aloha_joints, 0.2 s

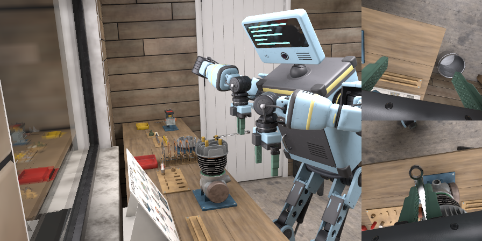R joints 149 36 -105 134 113 -77 107, 327 -128 281, -1 -1 -100, 26 97 -1, 12. L joints 121 43 -83 102 95 -98 40, 507 206 264, 0 -1 -100, 34 94 -1, 110. Torso joints 403. Base. Camera 1253 959 672, -48 -84 -23, -86 51 -6
[2.106, 0.748, -1.455, 1.780, 1.656, -1.707, 0.698, 1.00, 2.603, 0.636, -1.829, 2.342, 1.967, -1.347, 1.862, 0.11, 0.403, 0.000, 0.000, 0.000]

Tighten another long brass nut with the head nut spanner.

[2.103, 0.752, -1.455, 1.778, 1.655, -1.704, 0.692, 1.00, 2.602, 0.535, -1.838, 2.257, 1.978, -1.300, 2.100, 0.00, 0.403, 0.000, 0.000, 0.000]
